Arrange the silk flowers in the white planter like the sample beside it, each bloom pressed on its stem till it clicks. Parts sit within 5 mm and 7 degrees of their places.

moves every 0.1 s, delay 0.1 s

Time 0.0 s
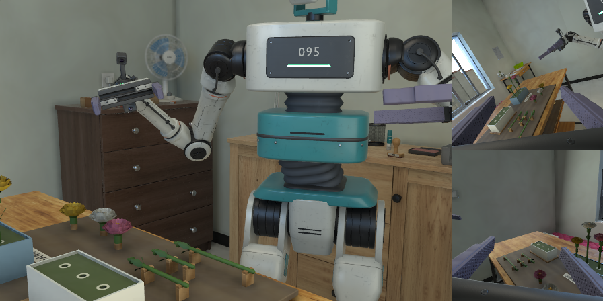C510 R446519506523507403405523479128e477559611 L563518450402507519521532592128e653552497

hold
B500500497
B500500490
B500500481
B500500471
R500500501 L499500500 B500500462
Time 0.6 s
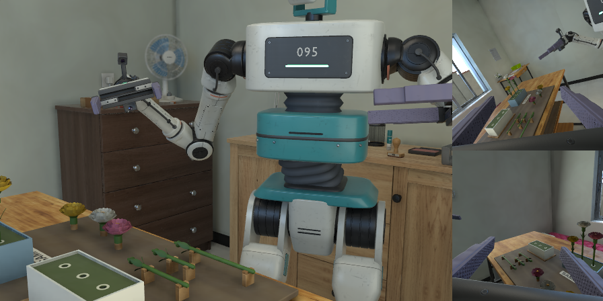C510 R444519511519507402404523483128e478559613 L558518450403507523524532592128e651552494

B500500453
B500500446
R499500500 B500500439
R499500501 B500500433
L499500500 B500500427
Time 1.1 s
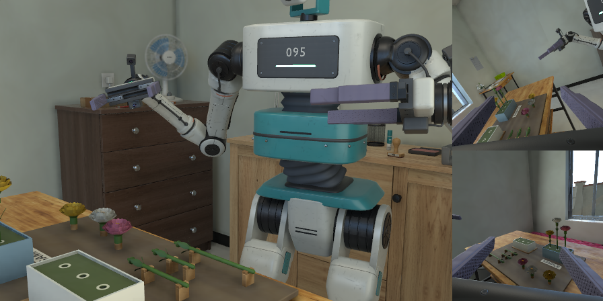C510 R436519535499507400403523502128e489558627 L536518452410507542542532585128e636552478

B500500423
B500500421
B500500420
L500500500500500500500 B500500419
B500500420
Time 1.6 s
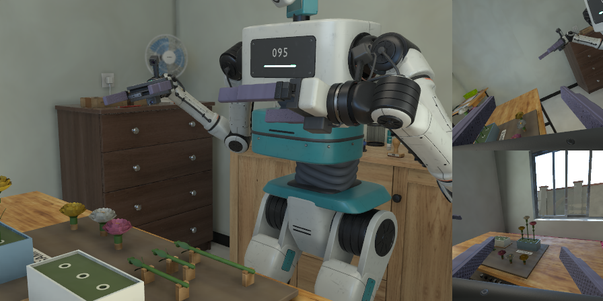C510 R433519572470507405408523531128e510558645 L504518464426507567565532569128e608552459

B500500422
B500500426
B500500430
B500500435
L501500500 B500500441
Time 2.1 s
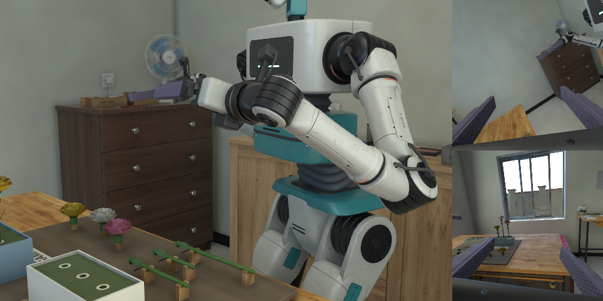C510 R442519610443507418421523557128e540558656 L476518485450507586583532546128e571552449

R500500499 B500500449
B500500457
L500500499 B500500465
B500500475
L500500499 B500500485
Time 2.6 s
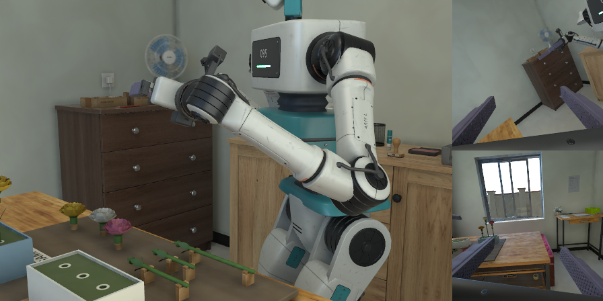C510 R450519627431507428430523568128e553558658 L466518498463507593589532533128e556552448

R499500499 L501500498 B500500494
L501500499
hold
hold
hold
L501506495495501495490
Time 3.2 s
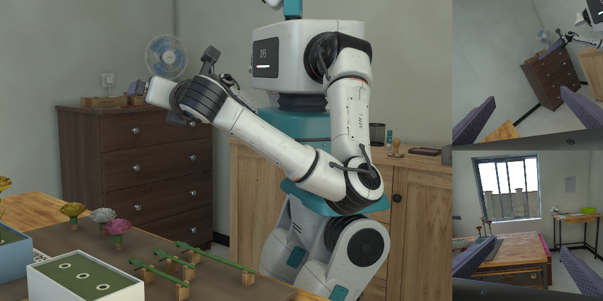C510 R451519628430507429432523569128e556559658 L465518499465507593589532532128e553552448

L502512489490501489471
L504518482484501484500
L505522479481501480460
L505523476479500478460
L505523474478498479460
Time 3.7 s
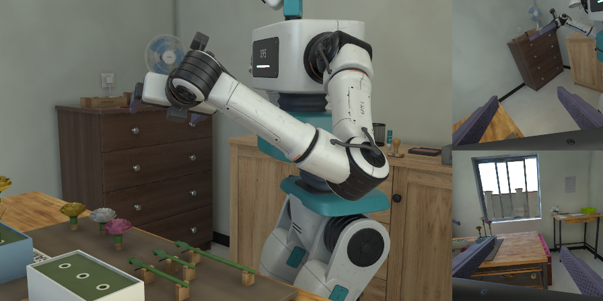C510 R451519628430507429432523569128e556559658 L467525492471534589595517524105e551540438

L506523472477496480475
L506522472477496480477
L506521472476495481500e485469490
L505520472476494482485e488465490
L506519471476493483500e489467492
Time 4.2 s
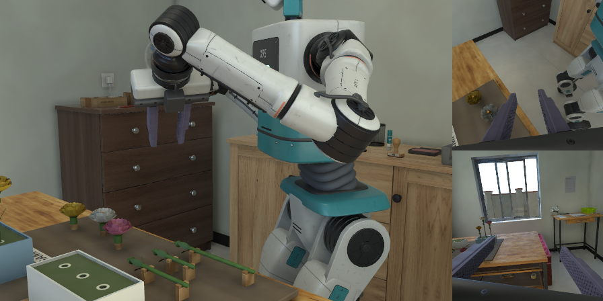C510 R451519628430507429432523569128e556558658 L470539476490579560595489531032e542519429

L506519470475492484493e486471496
L506518470474491485500e486474498
L506517470474491487500e485475500
L506516470474491488500e484478502
L505515470473491489500e484477503
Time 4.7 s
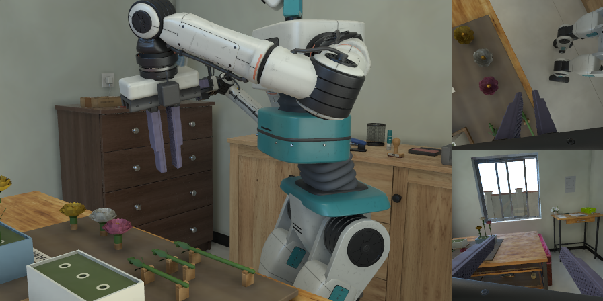C510 R451519628430507429432523569128e556559658 L473548461507597521585483550020e536507428

L505515469473491490500e482480505
L505514469472491491500e482481506
Re500500501 L505513469472492492500e480481508
Re499500501 L505512469472492493500e480483510
L505519472474493495500e479489511
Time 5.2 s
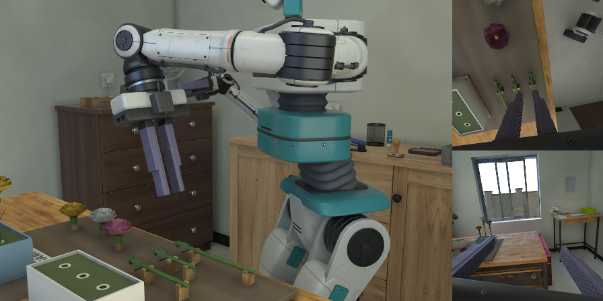C510 R451519628430507429432523569128e556558658 L475555444525593473573500569020e527496431

Re500500500 L504526476477494496500e479494512
L502530486486497498500e482497511
L501527495495499499500e489498507
L501516500e496496503
hold
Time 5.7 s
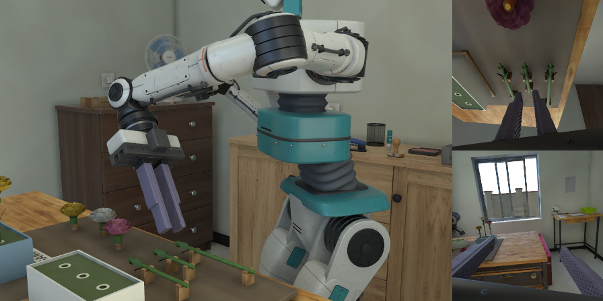C510 R451519628430507429432523569128e556558658 L477568434534578447567519572020e517492437

L500501501
hold
L500502499
L503507496
L506513492500501500500
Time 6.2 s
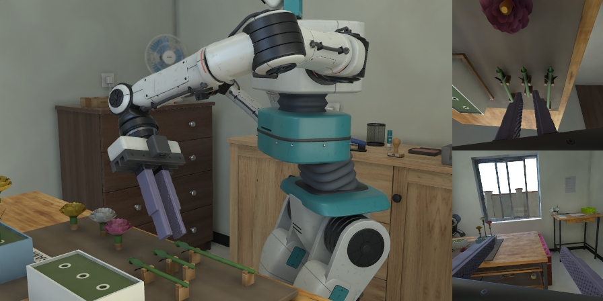C510 R451519628430507429432523569128e556559658 L477570434534578448567519572020e517492437

L507516490
L506515490
L505513492
L505510493
L503506496
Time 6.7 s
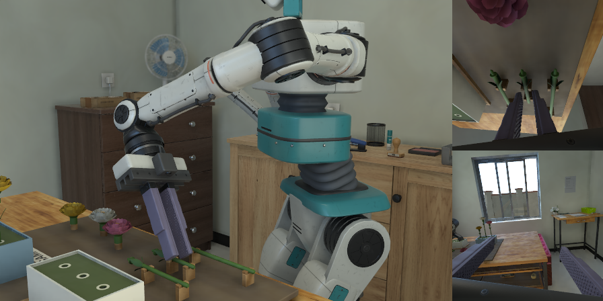C510 R451519628430507429432523569128e556559658 L480577430534578447567519571020e520495435

hold
hold
L500500500500500500480
hold
hold
hold
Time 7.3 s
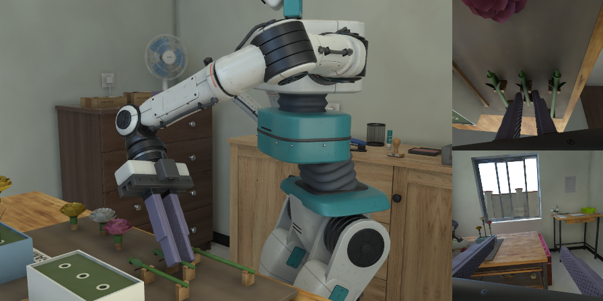C510 R451519628430507429432523569128e556559658 L481579429534578447567519571014e520495435

hold
hold
hold
hold
hold
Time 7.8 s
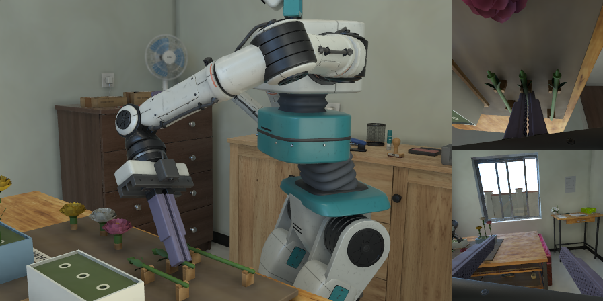C510 R451519628430507429432523569128e556559658 L481579428534578447567519571005e520495435

hold
L499486499500499502500
L497474498499496505500
L494474494498490512500
L492483490496483518500
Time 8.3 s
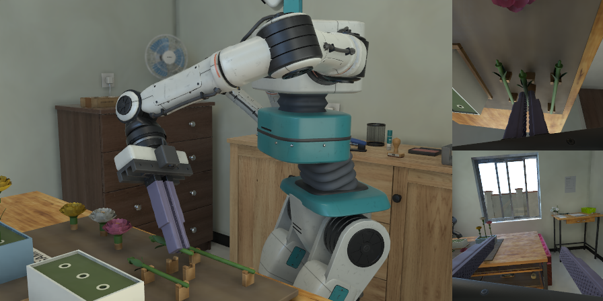C510 R451519628430507429432523569128e556559658 L480572428531580448563524574006e522493434

L490489488494480522500
L489492487494480523500
L489493488494481522500
L489493487494481522500
L489493487494481523500
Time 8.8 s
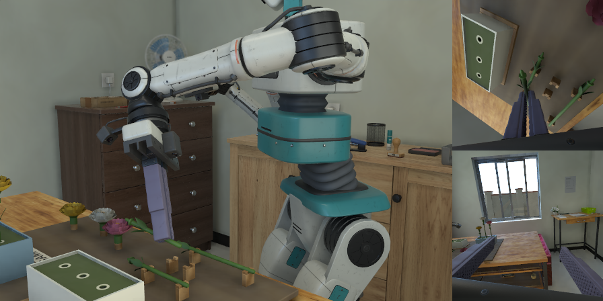C510 R451519628430507429432523569128e556559658 L474566421516584449518549586006e531491430

L489493487494481523500
L489492487494480522500
L490492487494480522500
L490492487494481523500e507498498
L490492486494481523500e506500498
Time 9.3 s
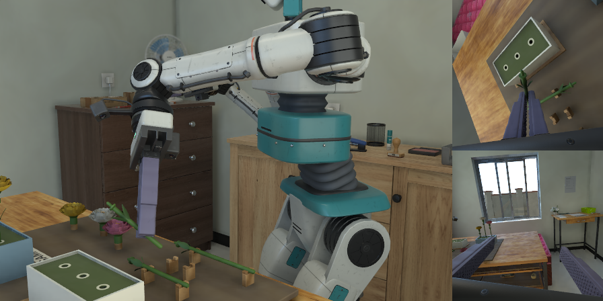C510 R451519628430507429432523569128e556559658 L468562414500582442465554576006e537492427

L490491486494481523500e504501499
L490492486495480522500e502504499
L490491484495480523500e500504500
L492493482494480523500
L492494479494481523500
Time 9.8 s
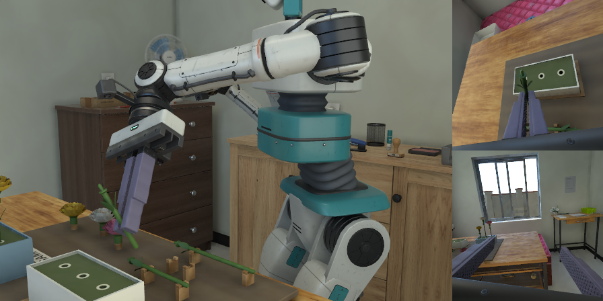C510 R451519628430507429432523569128e556558658 L463557406490573433421535550006e539493427

L492495475494481522500
L494498470494481521500
L495503469495483519500
L497510477497489513500
L498515489498495507500
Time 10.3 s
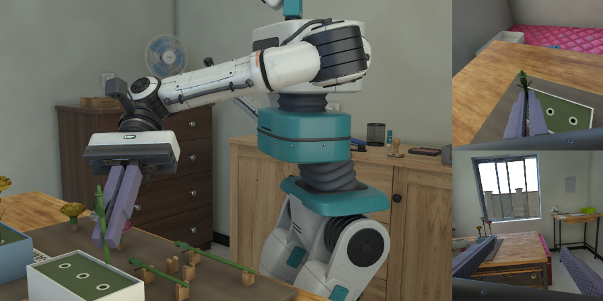C510 R451519628430507429432523569128e556558658 L459558391489562422401502516006e538497427

L499511497
L500504499
hold
L501500500
L500500501500501500500
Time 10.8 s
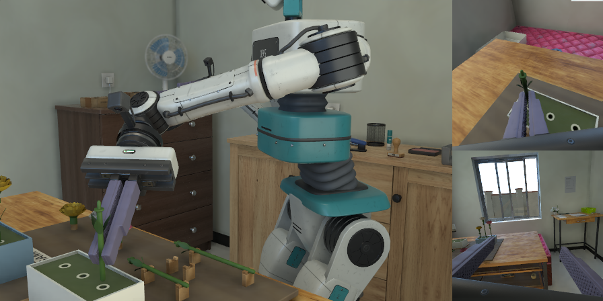C510 R451519628430507429432523569128e556558658 L459561390488560421401500515006e537499427

L500501500500506500500
L500502499500512500500
L500502499500515500500
L501503499500514500500
L500504500500509500500
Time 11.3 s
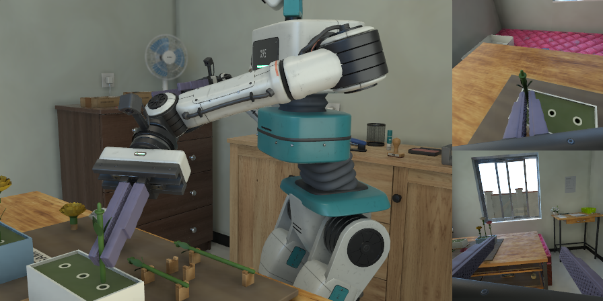C510 R451519628430507429431523569128e556558658 L459561389475560424405500531006e545498425

L500504500
L500505500
L500506500
L500506500
L500506500
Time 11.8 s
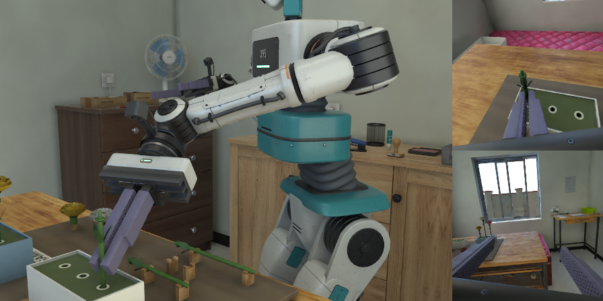C510 R451519628430507429432523569128e556558658 L459564389471560426407500536006e548499425

L500505500
L500505500
L500505500
L500505500
hold
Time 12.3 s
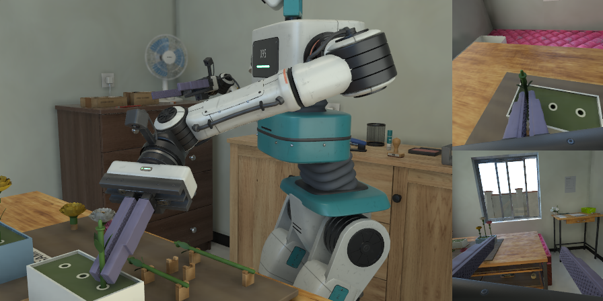C510 R451519628430507429432523569128e556558658 L459567389471560426407500536006e547500425

hold
hold
L500500500500500500515
hold
hold
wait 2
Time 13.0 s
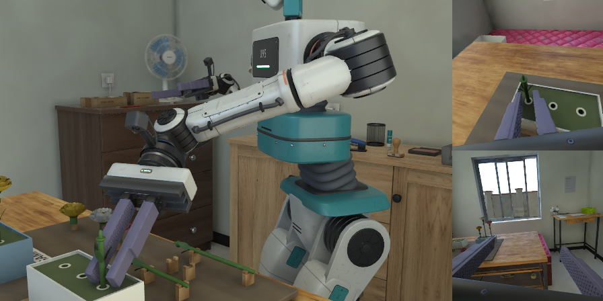C510 R451519628430507429432523569128e556558658 L459567389471560426407500536021e547500425

hold
hold
hold
L505491511e503494499
L508482523
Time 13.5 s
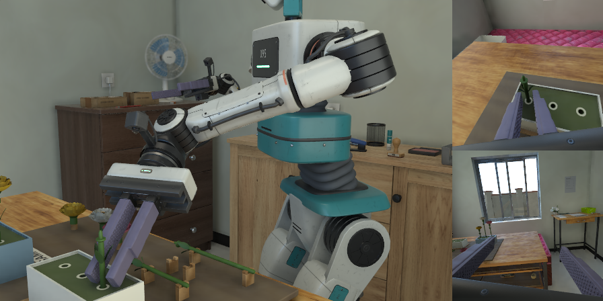C510 R451519628430507429432523569128e556558658 L459567390471560426407500536021e548499425

L508476537
L504477547500502500508
L493486554500504500500
L483497558500506500515e469500506
L478503560500507500500e460500510
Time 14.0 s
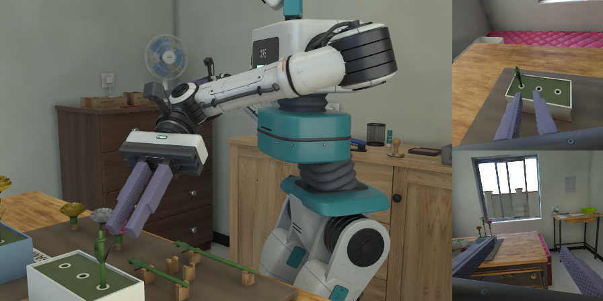C510 R451519628430507429432523569128e556558658 L461557410468560427408500540029e546497425

L477503559500507500506
L477503558500507500500
L477503558500507500507
L477503559501507500500e456504525
L477503559501507500507e454494530
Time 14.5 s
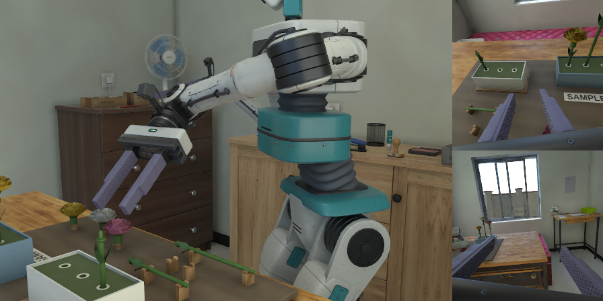C510 R451519628430507429432523569128e556558658 L449559442459560431414500551049e524499433

L478504558500507499500e454485534
L477503558500507500506e457484540
L477502558500507500500e461488542
L477503558500507500506e465490545
L476507555501507500500e471497543
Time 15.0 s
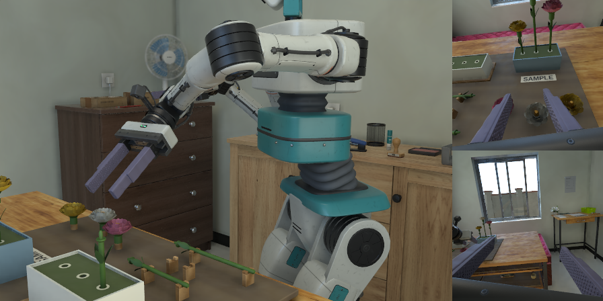C510 R451519628430507429432523569128e556559658 L437560475451560437421500562062e500494453

L475511547501507500500
L479517523
L485519500
L492513493
L497505496
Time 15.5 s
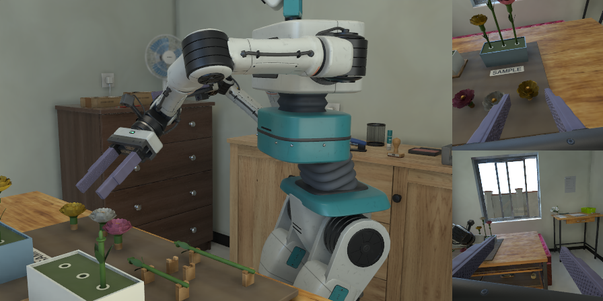C510 R451519628430507429432523569128e556559658 L426567492446560441427500568068e490497469

hold
hold
L495505495
L490510490
L488512487
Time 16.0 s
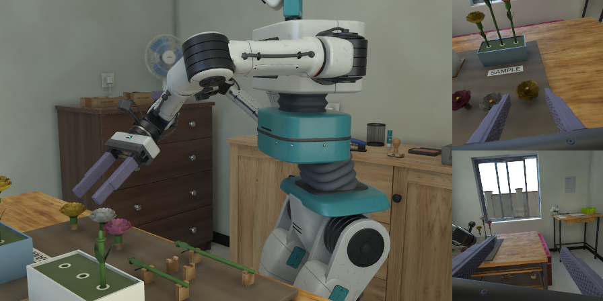C510 R451519628430507429432523569128e556559658 L424569491445560442427500568068e490498468

L488512487
L490511489
L492510491
L495505495
hold
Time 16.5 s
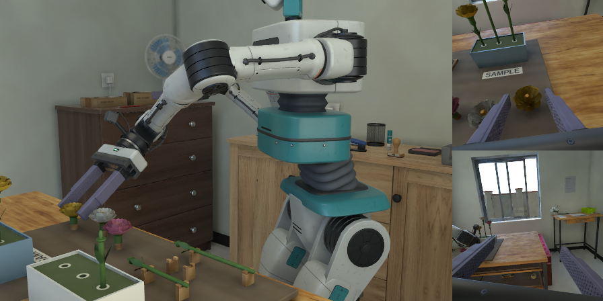C510 R451519628430507429432523569128e556559658 L418575484446560442427500568068e491501467

L500500500
L500500500500500500477
hold
hold
hold
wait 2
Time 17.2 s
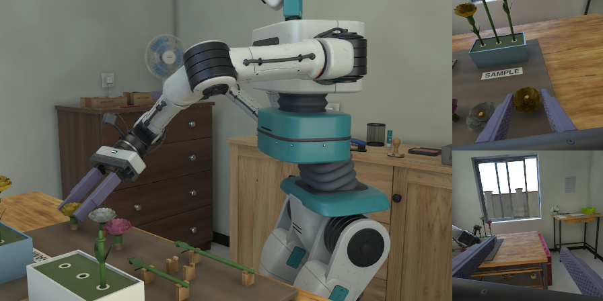C510 R451519628430507429432523569128e556559658 L418576484446560442427500568048e491501467

hold
L500500500500500500497
hold
hold
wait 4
L500485500
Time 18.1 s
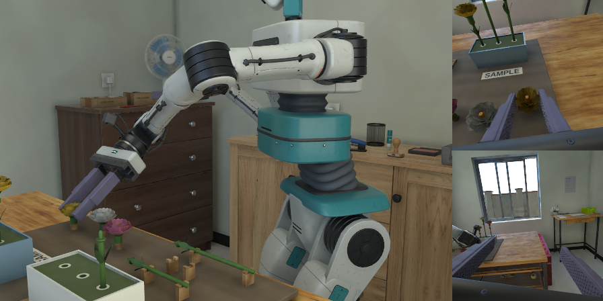C510 R451519628430507429432523569128e556559658 L418576484446560442427500568044e491501467

L501469498
L504456490
L509452479
L515460464
L520473452e533479460
